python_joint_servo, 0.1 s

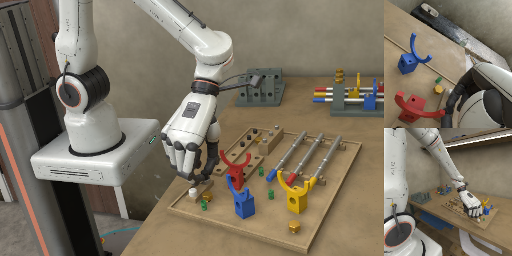R joints 4 7 127 -62 73 106, 452 -159 31, 0 1 -100, -26 -97 -1, 4, tips 24 47 155, 25 83 157, 9 62 106, -14 57 94, -31 55 85. Torso joints 429. Base. Camera 766 -903 541, -36 83 -42, 93 34 -13
arm.servo_j([0.067, 0.117, 2.210, -1.078, 1.276, 1.844])
arm.gripper.move(0.004)
arm.move_thumb(0.024, 0.047, 0.155)
arm.move_index(0.025, 0.083, 0.157)
arm.move_middle(0.009, 0.062, 0.106)
arm.move_ring(-0.014, 0.057, 0.094)
arm.move_little(-0.031, 0.055, 0.085)
torso.move(0.429)
base.move(0.000, 0.000, 0.000)

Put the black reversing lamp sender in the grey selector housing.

arm.gripper.move(0.000)
arm.move_thumb(0.025, 0.051, 0.153)
arm.move_index(0.026, 0.080, 0.155)
arm.move_middle(0.009, 0.062, 0.102)
arm.move_ring(-0.014, 0.058, 0.090)
arm.move_little(-0.030, 0.056, 0.082)
